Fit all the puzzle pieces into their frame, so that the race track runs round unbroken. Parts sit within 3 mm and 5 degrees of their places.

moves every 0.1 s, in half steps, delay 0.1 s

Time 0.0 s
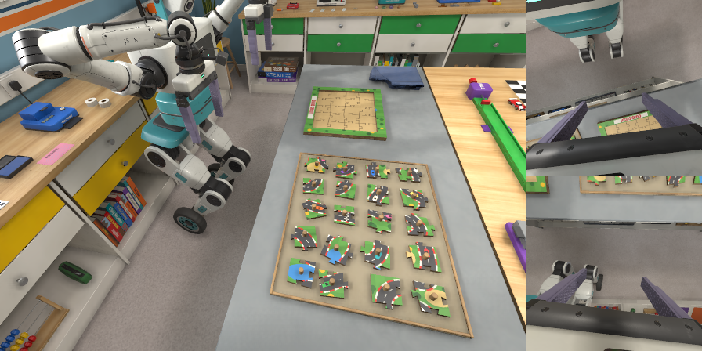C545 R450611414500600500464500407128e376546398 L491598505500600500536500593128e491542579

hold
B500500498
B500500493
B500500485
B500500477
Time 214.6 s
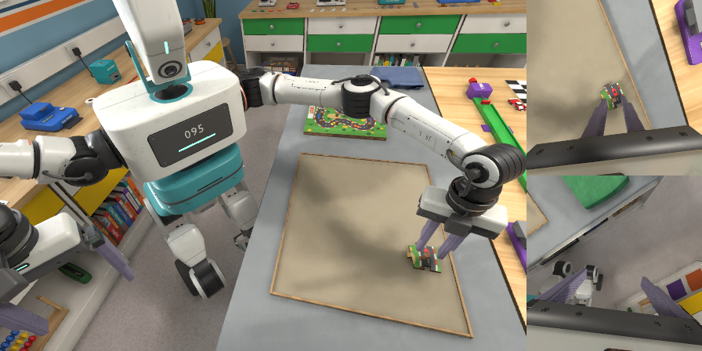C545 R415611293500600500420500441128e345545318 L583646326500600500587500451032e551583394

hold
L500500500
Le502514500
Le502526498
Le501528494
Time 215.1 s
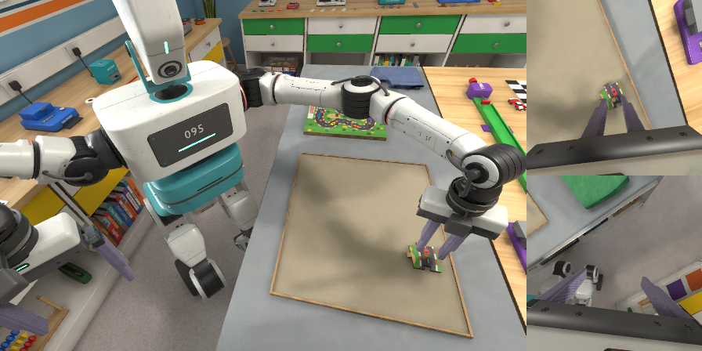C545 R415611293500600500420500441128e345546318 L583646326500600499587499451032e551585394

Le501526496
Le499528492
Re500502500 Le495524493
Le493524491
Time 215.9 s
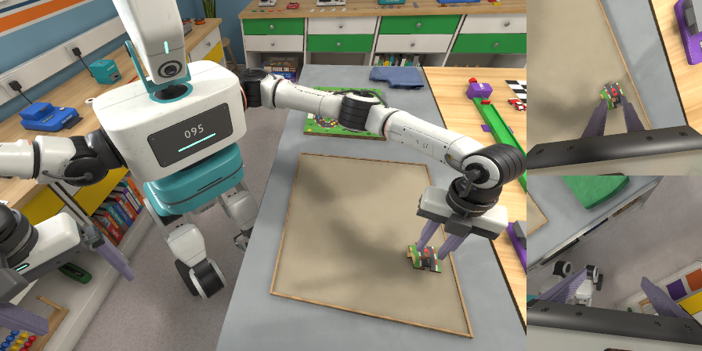C545 R415611293500600500420500441128e345545318 L583646326500600500587500451032e550593393

Le481554475
hold
hold
hold
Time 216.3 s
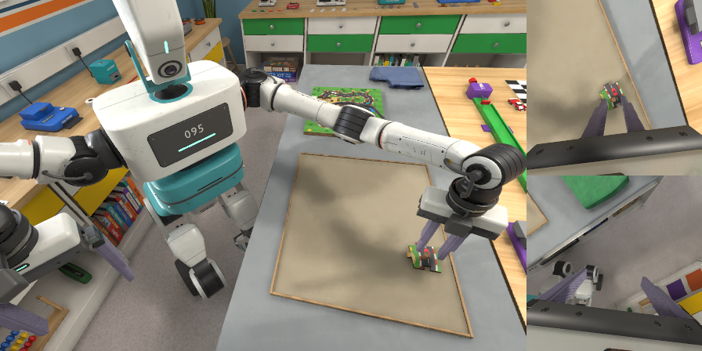C545 R415611293500600500420500441128e345545318 L583646326500600499587500451032e548599390

hold
L500520500
L500538500502500500500
L500536502
L500520500500500500468
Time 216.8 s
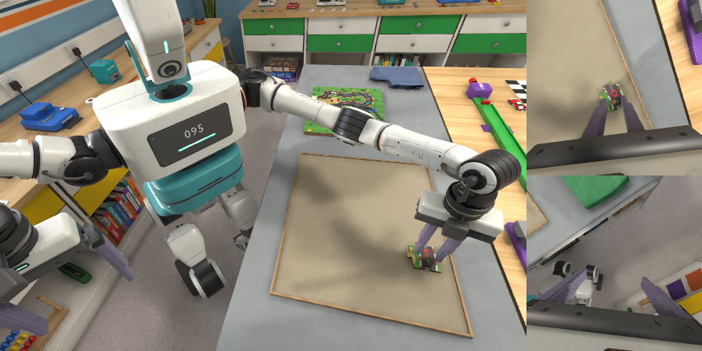C545 R415611293500600500420500441128e345545318 L583650327500600500587500451032e548601390

L500508500
L500504500
hold
hold
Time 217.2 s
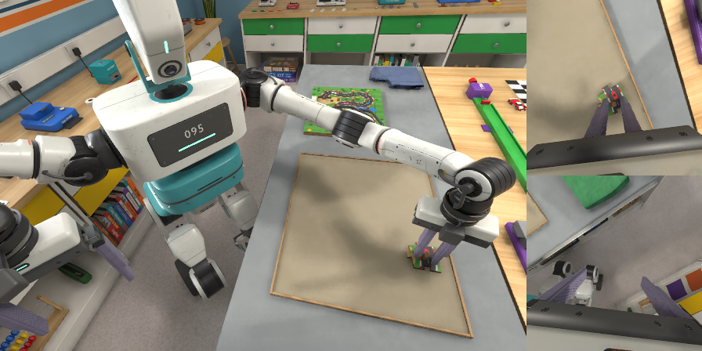C545 R415611293500600500420500441128e345545318 L583653326500600500587500451015e548603390

hold
L500496500
L500484500
L500472502500502500500
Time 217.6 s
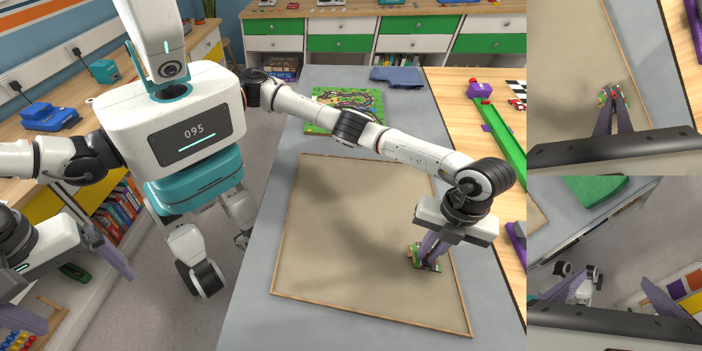C545 R415611293500600500420500441128e345545318 L583652327500600500587500451010e548603390

L500464512500506500500
L503462525500514500500
L504468547500526500500
L505478569500540500500e540508574
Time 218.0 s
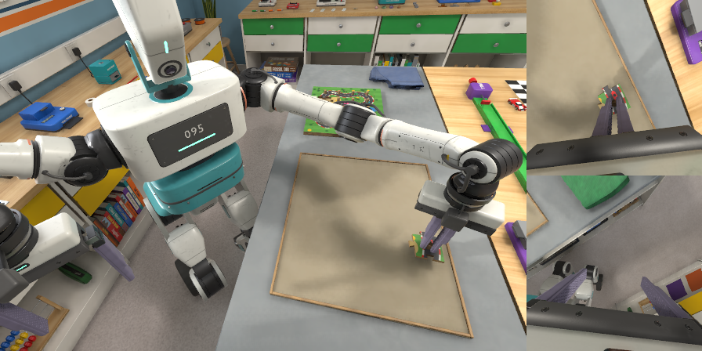C545 R415611293500600500420500441128e345545318 L584645330501600500583499444010e550601393

L505484594500552502500e548498605
L503484611502562502500e545484627
L500484619502566502500e533486628
L498486621502568502500
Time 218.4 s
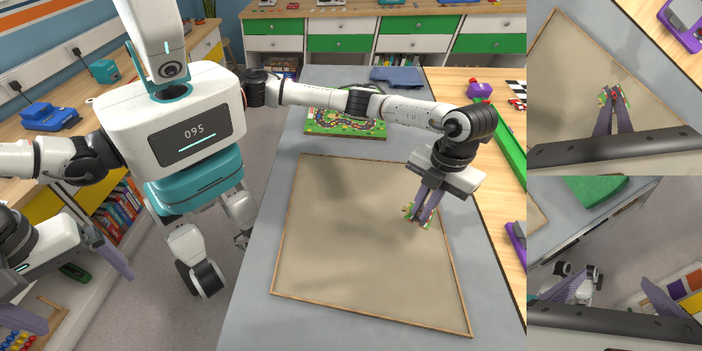C545 R415611293500600500420500441128e345546318 L585641349502600500558499418010e560600415

L498492621502568502500
L498498619502566502500
L496500619502566502500
L494500618502568502500
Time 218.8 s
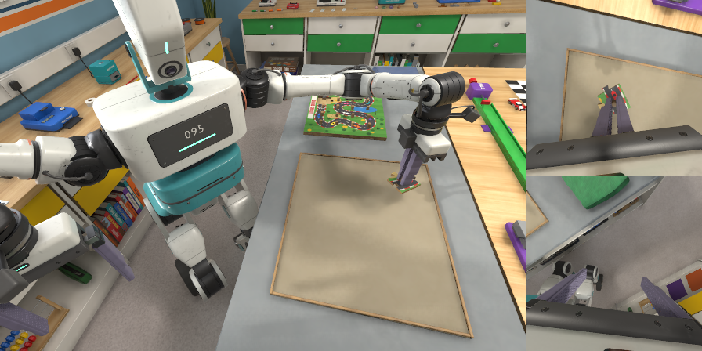C545 R415611293500600500420500441128e345546318 L585639375501600500510499401010e562600442

L492500618502568502500
L492500618500566502500
L490500618500566502500
L488498615500566500500
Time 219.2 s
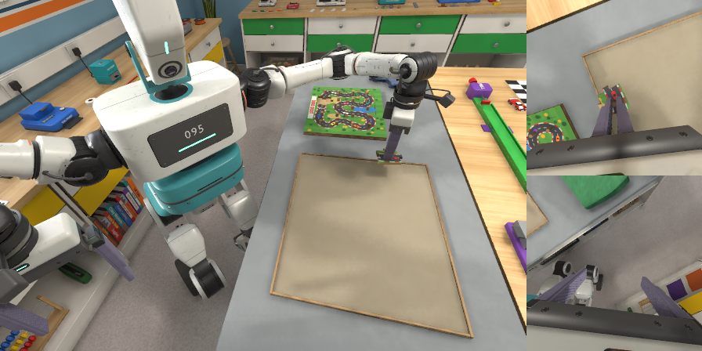C545 R415611293500600500420500441128e345546318 L583639405500600499453500411010e555595468

L486498615502566500500
L486500617502566500500
L484500617500566500500e413462577
L482500617500568502500e414476565
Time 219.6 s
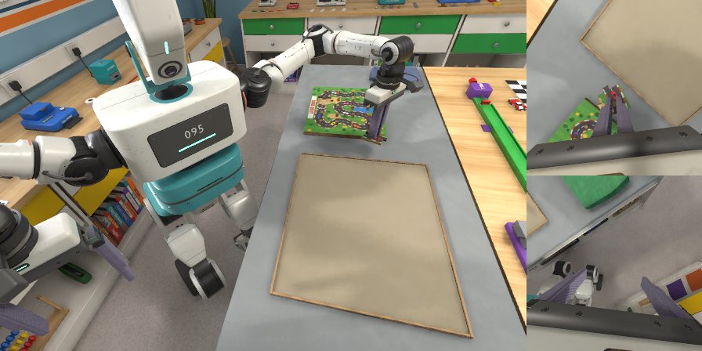C545 R415611293500600500420500441128e345546318 L580639431501600500416500445010e538583490

L482500617502568502500e416484555
L480500616502566500500
L478500616502566500500
L478498616502568500500
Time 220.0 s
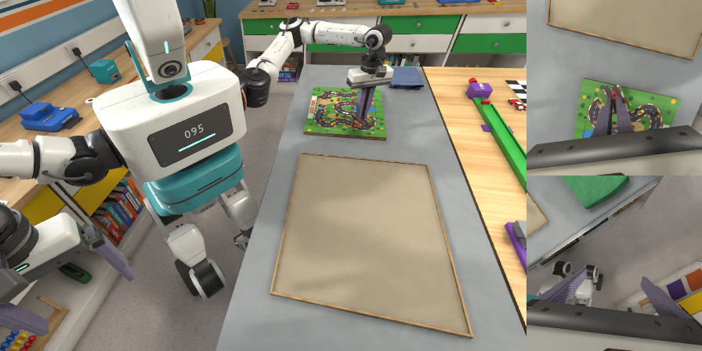C545 R415611293500600500420500441128e345545318 L575639457500600499400500494010e519579503

L478498616502568500500e428510527
L477500612502566500500
L479500594502556500500
L482500572502544500500
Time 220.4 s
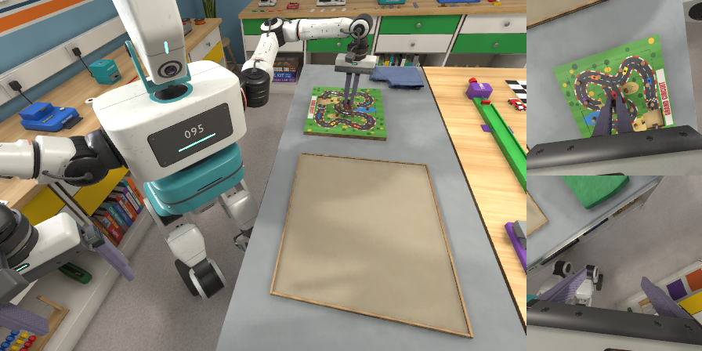C545 R415611293500600500420500441128e345546318 L570639482500600499409500542010e502580509

L487500549502530500500
L494500529500518500500
L498500514
L499500504502502500500
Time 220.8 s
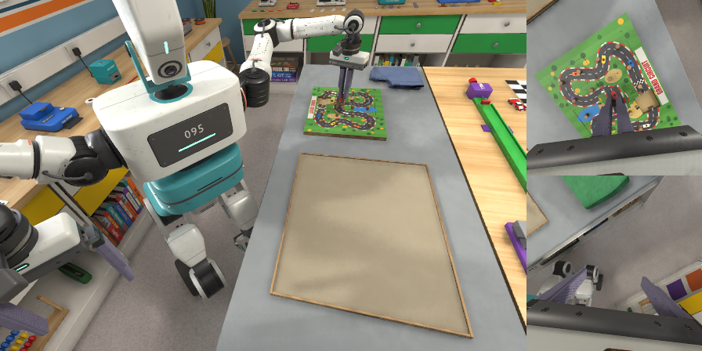C545 R415611293500600500420500441128e345546318 L568639492500600499420500559010e496581510

hold
hold
B499500501
B492500511
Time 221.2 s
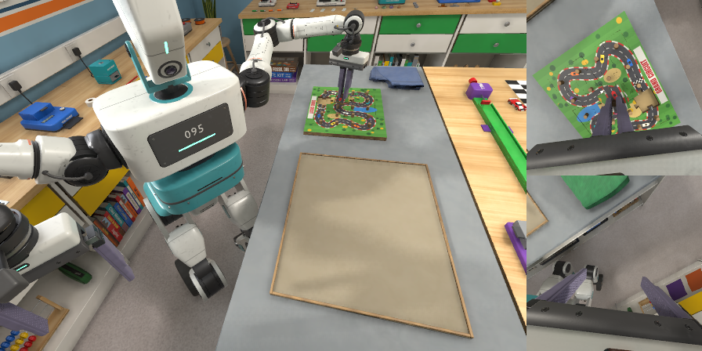C545 R415611293500600500420500441128e345546318 L568639492500600500420500560010e496581510

B481500526
L497500504498500500500 B474499535
R500498502 B477499531
B488500516
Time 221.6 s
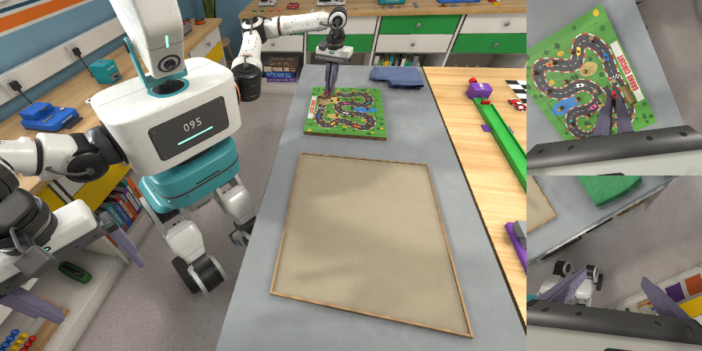C545 R419611298500600500424500435128e347545318 L558639507499600500416500554010e485581520

hold
R500502498 L503500496
hold
hold
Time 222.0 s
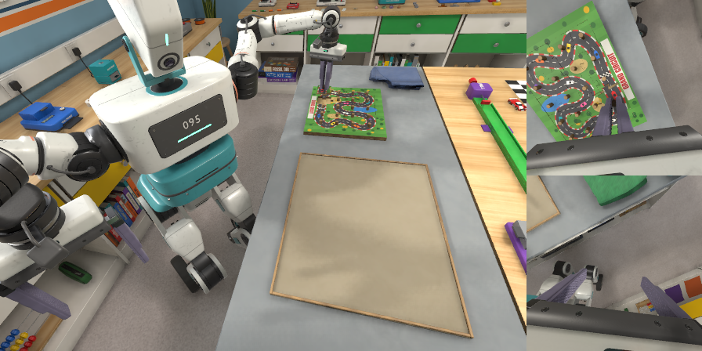C545 R420611300500600500426500433128e347545319 L553639513499600500415500552010e480581524

hold
L506518503
L510534503
L510540501500500498500
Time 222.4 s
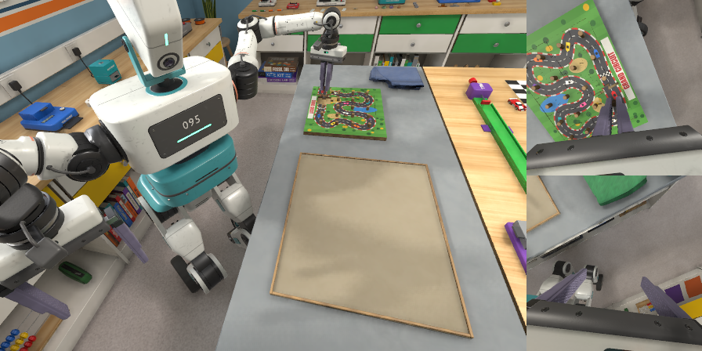C545 R420611300500600500426500433128e347546319 L554641513499600500414500552010e480581524

L504538501
L500528500
L500516500
L500508500
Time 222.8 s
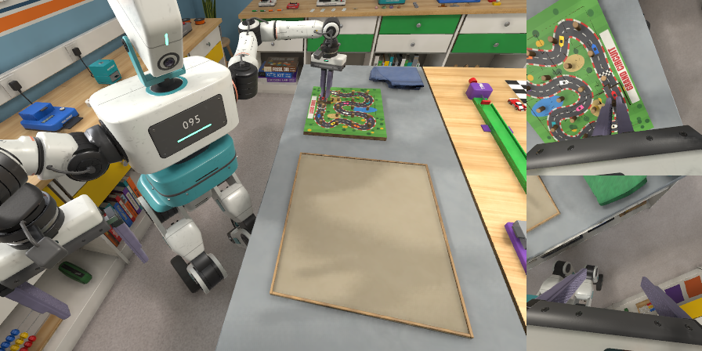C545 R420611300500600500426500433128e347546319 L555649513500600500415500552010e480583524

hold
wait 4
L498500502
L496502501
L498504500500502500500
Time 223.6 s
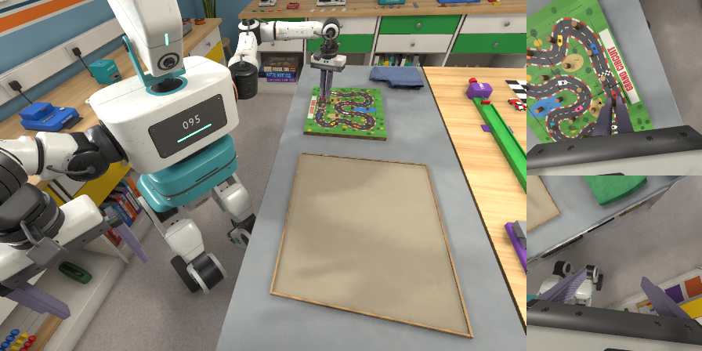C545 R420611300500600500426500433128e347546319 L554650513500600500414500552010e480583524

L500508500
L500514500
L500514500
L500508500
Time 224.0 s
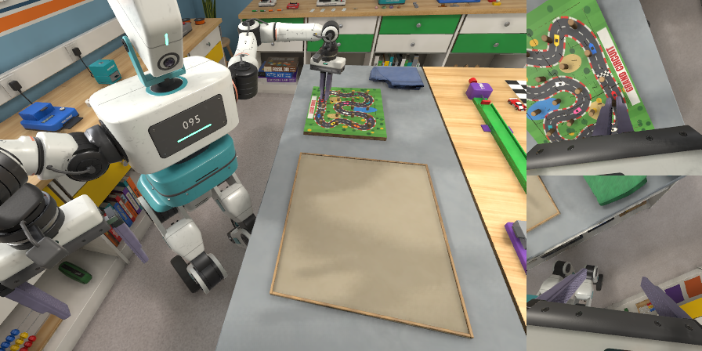C545 R420611300500600500426500433128e347546319 L554652513500600500415500553010e480584524

hold
hold
L500500500500500500522
hold
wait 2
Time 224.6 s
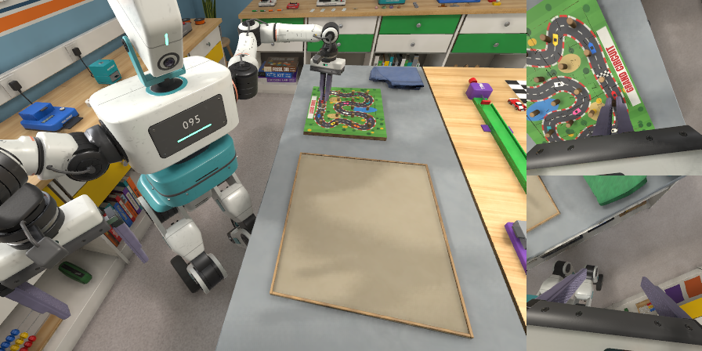C545 R420611300500600500426500433128e347546319 L554653513500600500415500553010e480584524

hold
hold
L500498500
L500486500
L500468500e506498499
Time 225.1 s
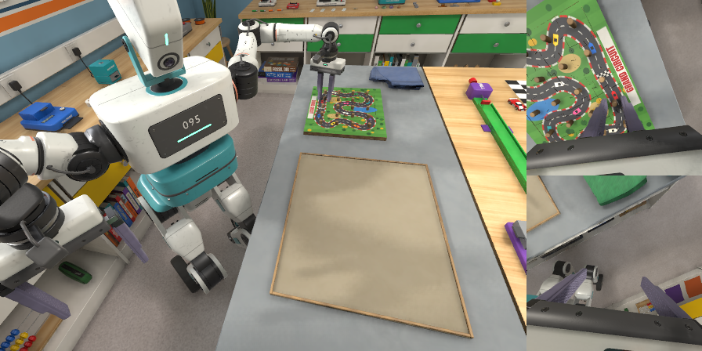C545 R420611300500600500426500433128e347546319 L554652513500600500415500553032e480584524

L503448494e506494499
L510436485
L518432472
L523434461
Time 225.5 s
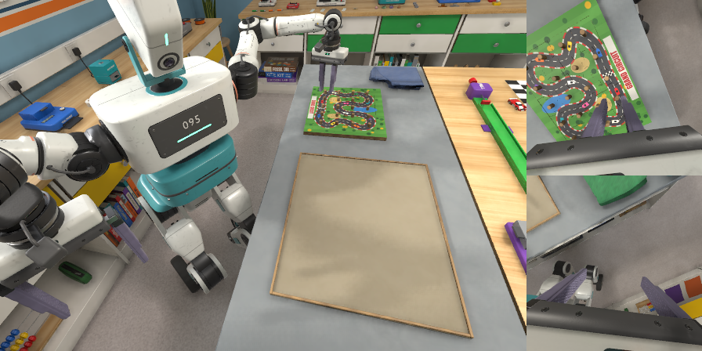C545 R420611300500600500426500433128e347546319 L556640511501600500415500553032e481582524

L529438453
L531444450
L533450448e543456482
L532456446e540440475
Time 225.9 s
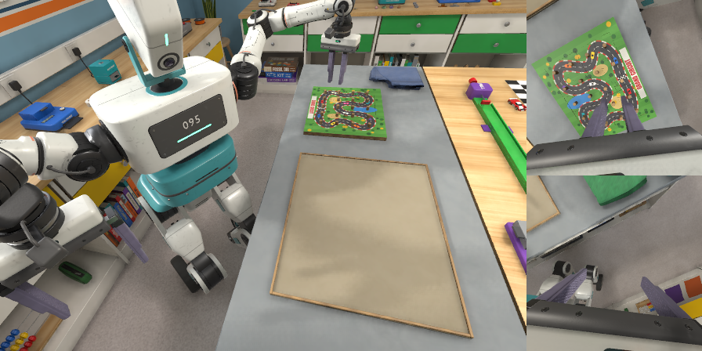C545 R420611300500600500426500433128e347546319 L562626500500600500415500553032e491577522

L529464451e538452475
L526472459500500500500e533462476
L520482470e523474483
L513490480
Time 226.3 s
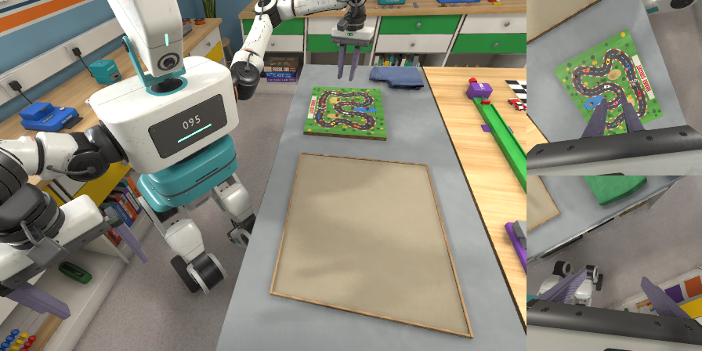C545 R420611300500600500426500433128e347546319 L568619490499600501415499553032e499566516

L505494491
hold
L500500500
hold
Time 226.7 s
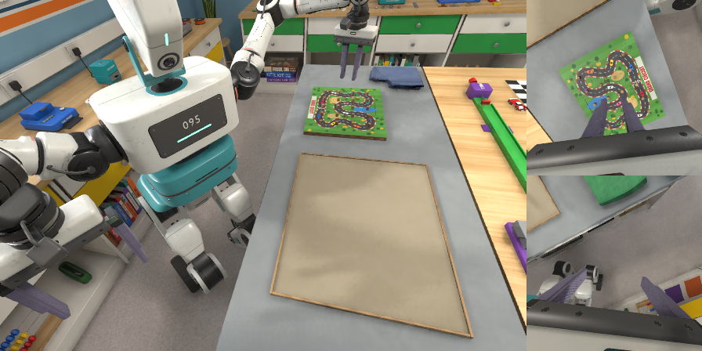C545 R420611300500600500426500433128e347546319 L569618488500600500415500552032e501564515

hold
hold
hold
hold
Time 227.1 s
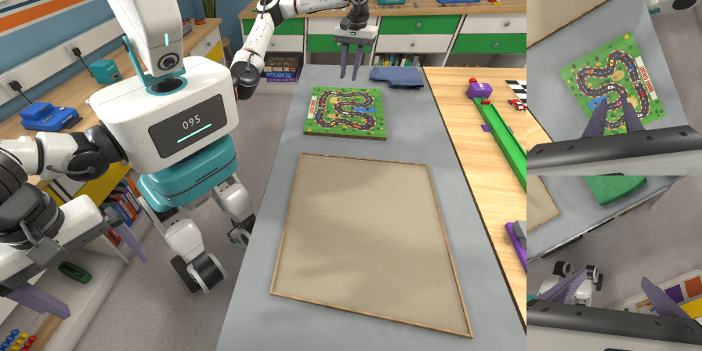C545 R420611300500600500426500433128e347546319 L569618488500600500415500553032e501564515

hold
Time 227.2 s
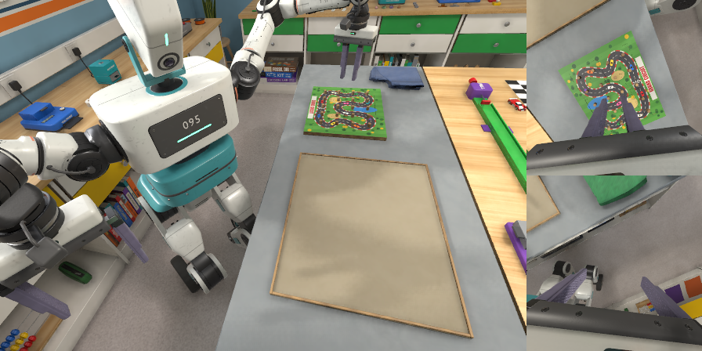C545 R420611300500600500426500433128e347546319 L569618488500600500415500553032e501564515

hold
hold
hold
hold
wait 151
done
